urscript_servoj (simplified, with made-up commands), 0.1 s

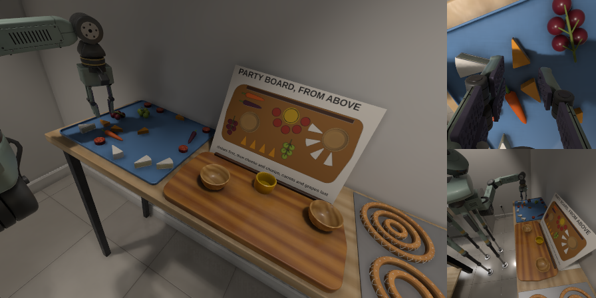R joints -68 106 76 105 70 99 89, 676 103 72, 0 -1 -100, 77 -63 0, 36. Torso joints 583. Base. Camera 83 -346 435, 81 1 -58, 13 -98 16
servoj([-1.1932, 1.8452, 1.3191, 1.8307, 1.2296, 1.7318, 1.5552])
rq_move(178)
set_torso([0.583])
set_base([0.000, 0.000, 0.0000])

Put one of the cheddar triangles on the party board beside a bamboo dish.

servoj([-1.1957, 1.8320, 1.3352, 1.8456, 1.2507, 1.7162, 1.5525])
set_base([0.000, 0.000, 0.0001])
